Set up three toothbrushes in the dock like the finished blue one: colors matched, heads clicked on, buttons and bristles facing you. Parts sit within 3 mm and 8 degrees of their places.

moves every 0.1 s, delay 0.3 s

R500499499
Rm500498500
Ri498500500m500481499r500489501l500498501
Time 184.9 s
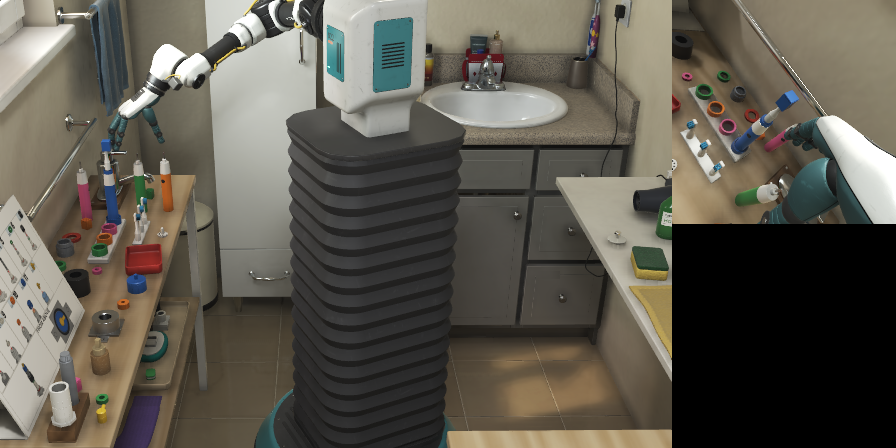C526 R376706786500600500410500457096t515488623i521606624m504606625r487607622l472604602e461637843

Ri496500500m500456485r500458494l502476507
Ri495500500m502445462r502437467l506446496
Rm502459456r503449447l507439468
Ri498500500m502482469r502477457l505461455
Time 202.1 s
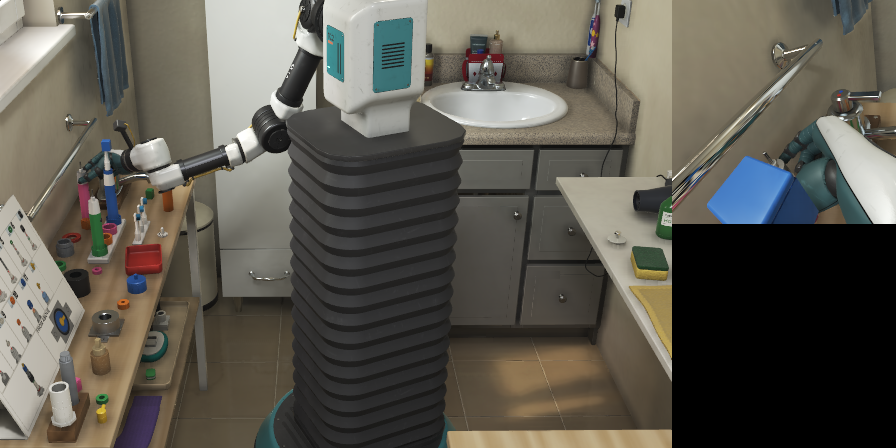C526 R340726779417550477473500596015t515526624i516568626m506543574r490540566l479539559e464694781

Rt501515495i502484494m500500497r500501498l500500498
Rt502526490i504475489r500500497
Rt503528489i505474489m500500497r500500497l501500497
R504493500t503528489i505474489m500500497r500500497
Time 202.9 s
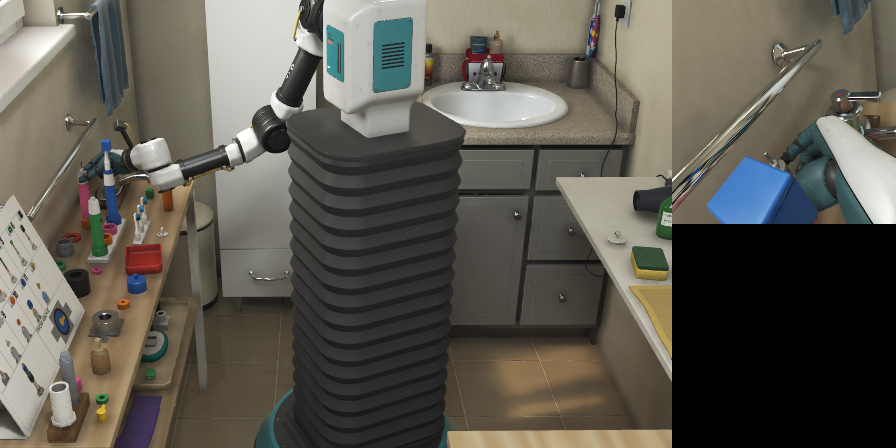C526 R341725779417550477473500596008t515530624i515562625m506544570r490540562l479539556e466695783

R537468506m500500497r500501497l500501498
R533464501500500500500
R527461495m500500497l500501498
R519462491
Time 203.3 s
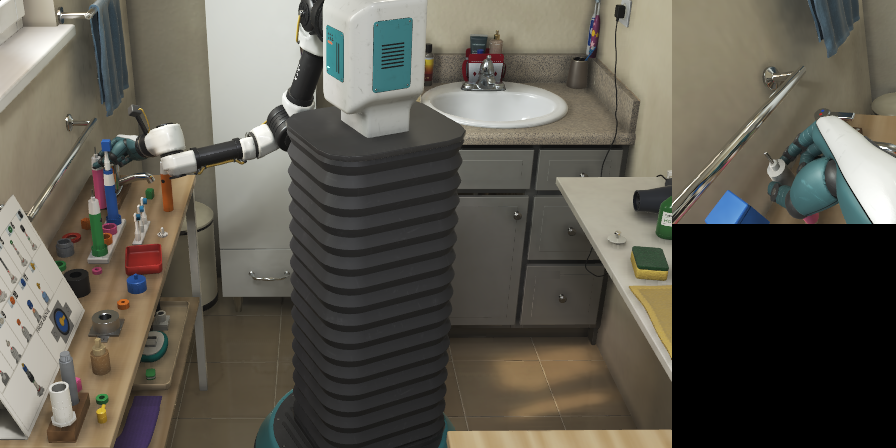C526 R354714782417550477473500596008t515530624i515563625m507544567r490540559l479540554e478696793

R513468491t503526490m500501498r499501499l500501499
R508479493
R503489496
Rr500502499
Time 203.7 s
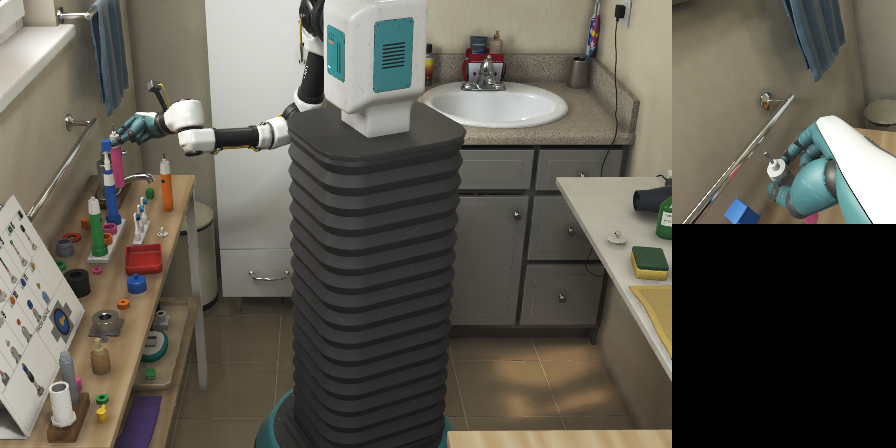C526 R364701781417550477473500596008t515530624i515563625m507544564r490541557l478541552e482696796

hold
hold
hold
hold
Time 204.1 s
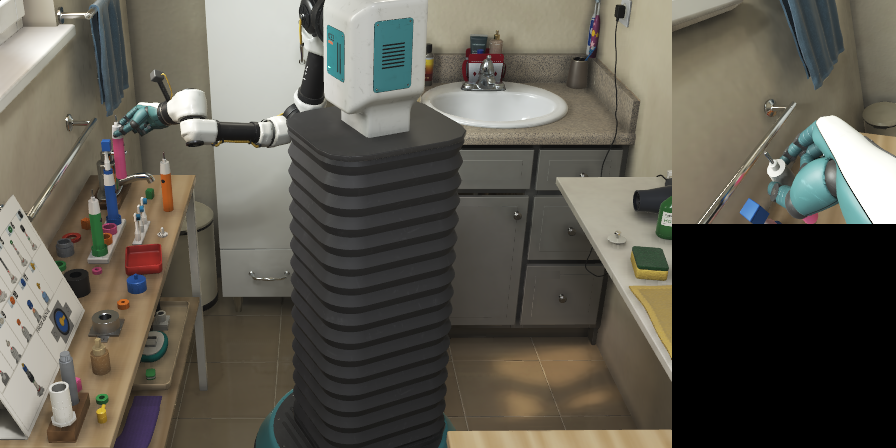C526 R366695780417550477473500596009t515530624i515563625m507545563r490543556l478542551e482697795

R500499498
hold
hold
hold
B499503500
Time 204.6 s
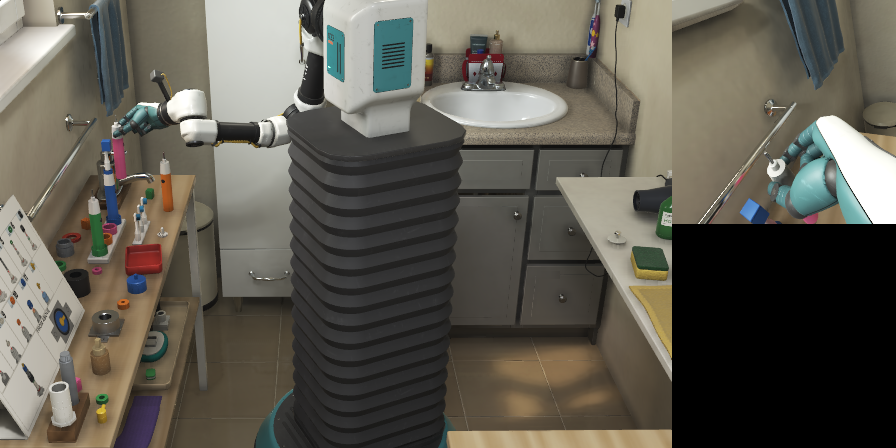C526 R365696780417550477473500596009t515530624i515563625m507545563r490543556l478542551e482697794

B495513501
B490525501
B487535501
B485540502
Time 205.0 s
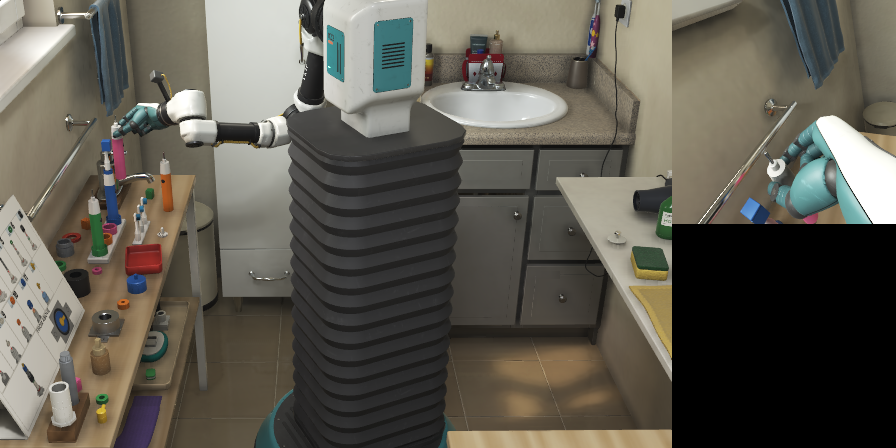C526 R366696779417550477473500596009t515530624i515563625m507545563r490543556l478542551e484697793

B485539502
B488531501
B493519501
hold
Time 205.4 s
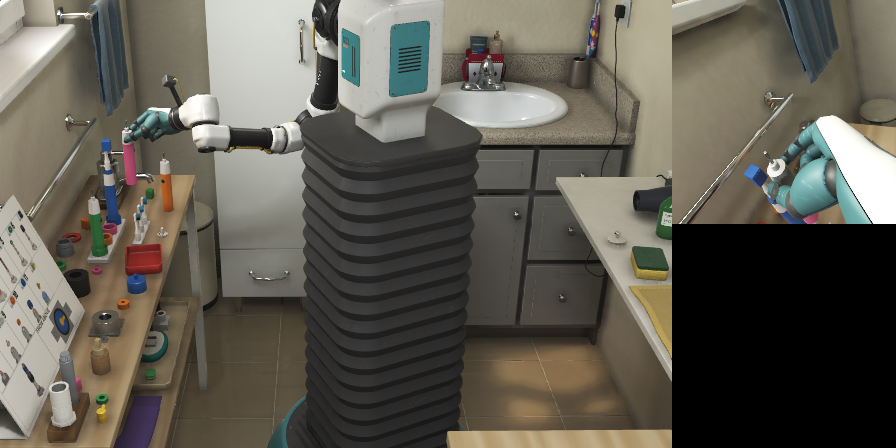C526 R378695766417550476472500596009t515530624i515563625m507545563r490543556l478542551e496697780

hold
hold
hold
hold
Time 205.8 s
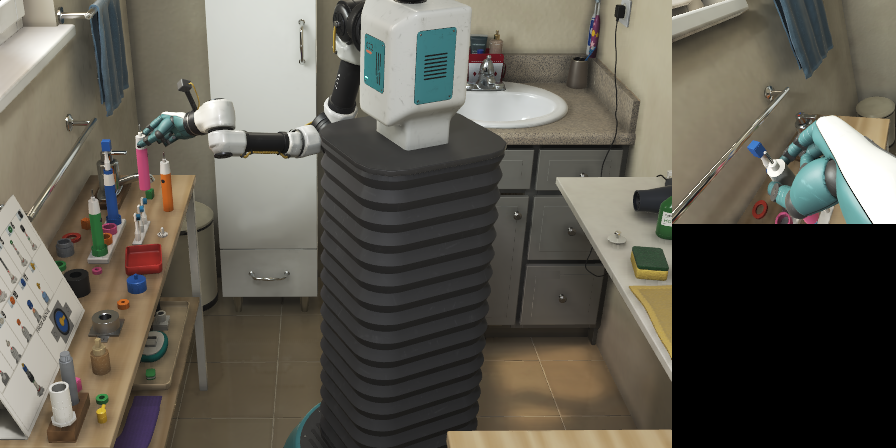C526 R384695761417550476472500596009t515530624i515563625m507545563r490543556l478542551e499697778

hold
hold
hold
hold
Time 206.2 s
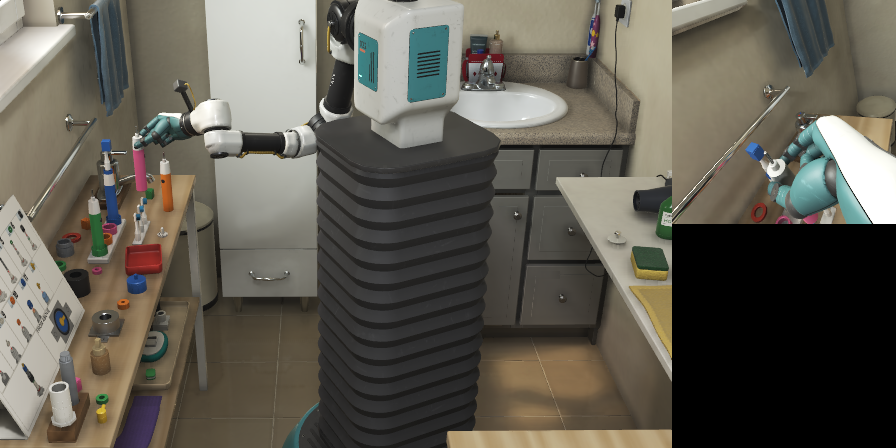C526 R382696762417550476472500596009t515530624i515563625m507545563r490543556l478542551e500697777

R493506497500502500500
R485514492500505500500
R477521488500508500500
R472526486500509500500
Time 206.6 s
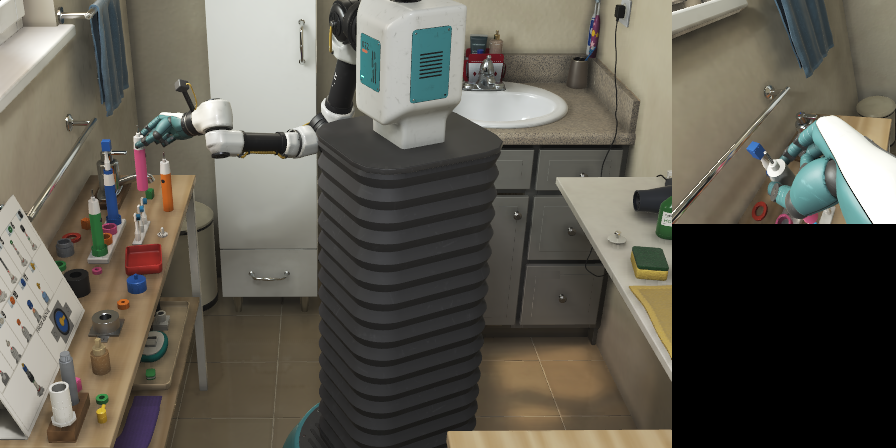C526 R383696761417550476472500596009t515530624i515563625m507545563r490543556l478542551e500697777

R469529486500510500500
R470529487500510500500
R475524489500508500500
R482517492500506500500
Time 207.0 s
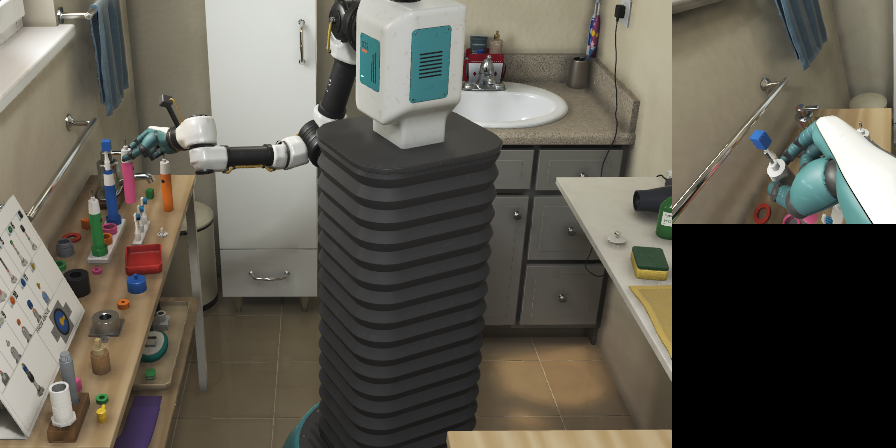C526 R373705758415550485482500598009t515530624i515563625m507545563r490543556l478542551e492698764

R492508496
hold
R502498500
hold
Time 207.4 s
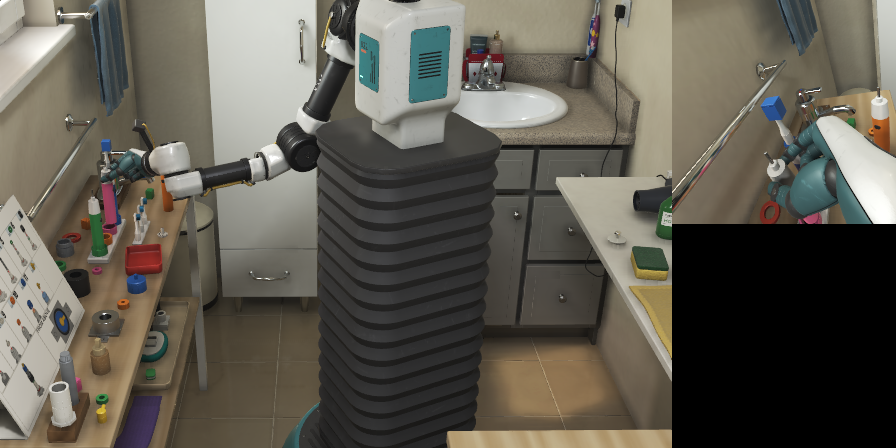C526 R361716753414550496495500600009t515530624i515563625m507545563r490543556l478542551e480694751

hold
R500499500500501500500
R499500501
R500500500
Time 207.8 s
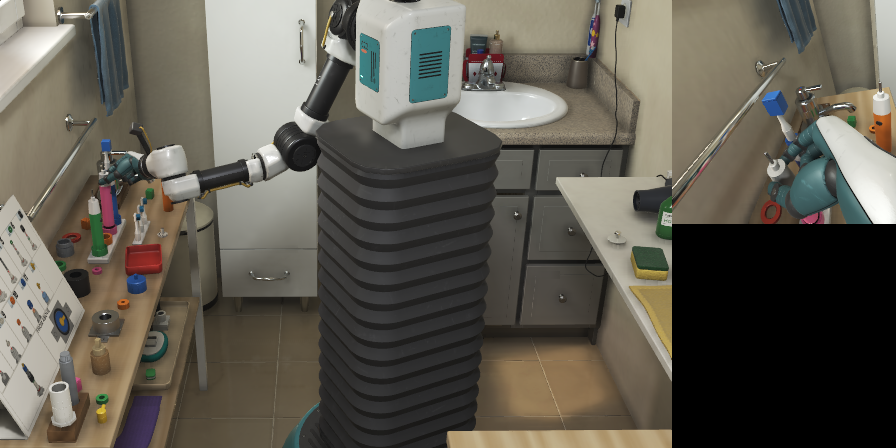C526 R361717754414550496495500600009t515530624i515563625m507545563r490543556l478542551e480694751

R501500500
R501501500
R501503500
R501505500
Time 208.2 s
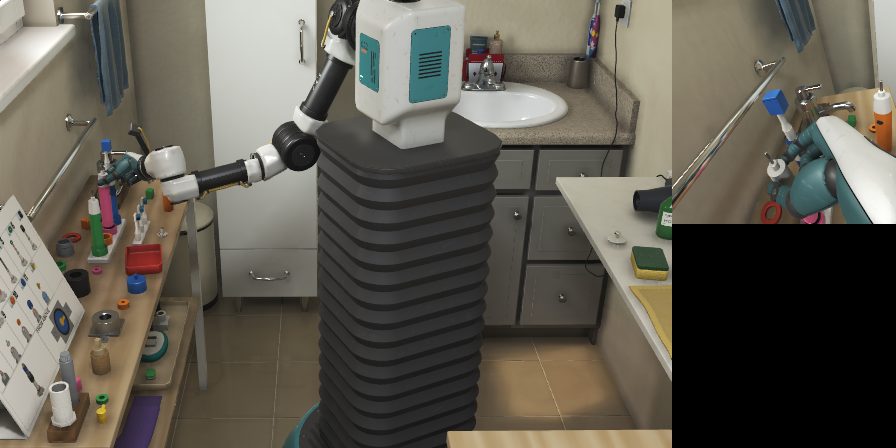C526 R361717754414550497496500600009t515530624i515563625m507545563r490543556l478542551e479694751

R502506499
R502506499
R501506499
R501503500
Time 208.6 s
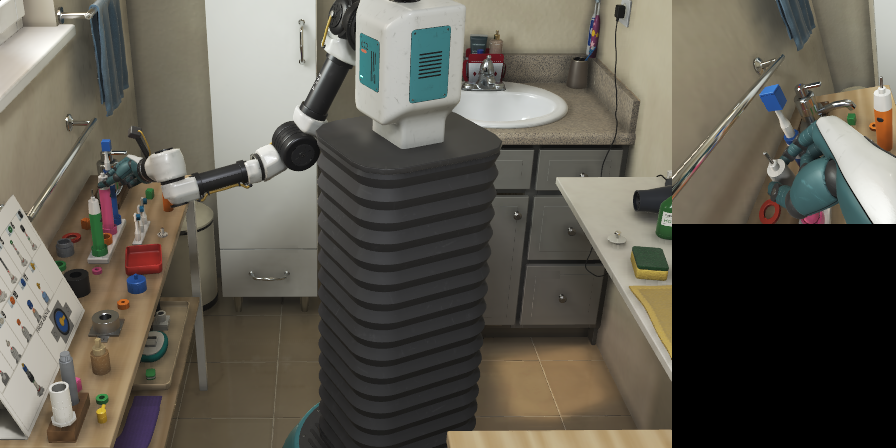C526 R360720754414550497496500600009t515530624i516563625m507545563r490543556l478542551e479694751

hold
hold
hold
hold
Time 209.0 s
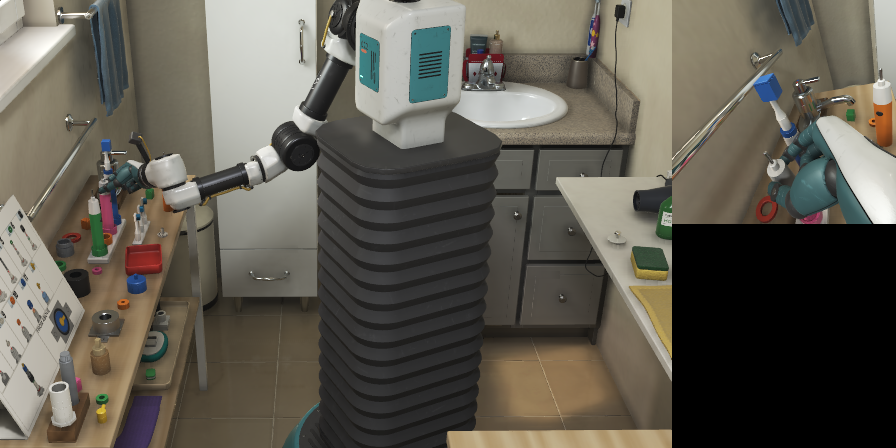C526 R360722754414550497496500600009t515530624i516563625m507545563r490543556l478542551e479694751

R502498500
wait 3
Rt501514496i502486496
Rt499500500i500499500
Rt500498500i500502500
R501499500t500496500i500504500
Rt500494500i500506500m500500502r500499502l500499501
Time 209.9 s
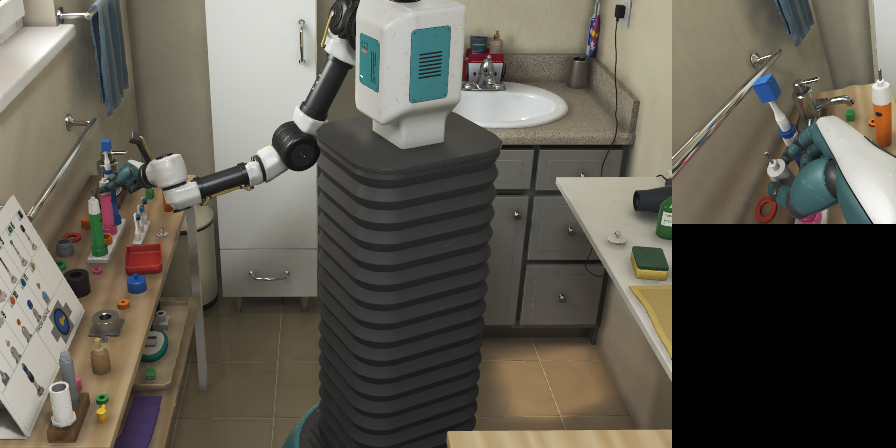C526 R361722754414550497496500600009t515530624i515563625m507545563r490543556l478542551e479694751

Ri500506500m500499507r500496503l500500503
Rt500497500i500503500m500498508r500499505l500499504
Rm500499507r500499503
R507494500m500500505r500501505l501498504
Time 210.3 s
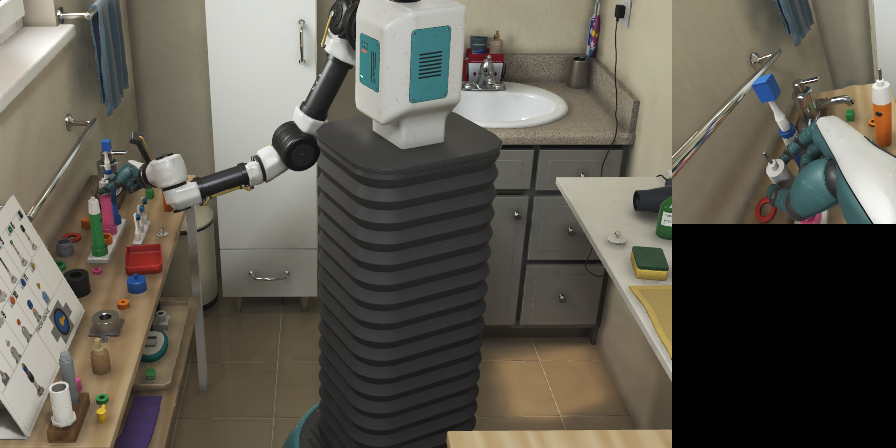C526 R361723754414550497496500600016t515525624i515567626m507545563r490543556l478542551e479694751

R517489500m500500502
R527484500500501498500m500500502r500501503l501499503
R534479500500502495500r500500502
R534477504500502490500l500500502
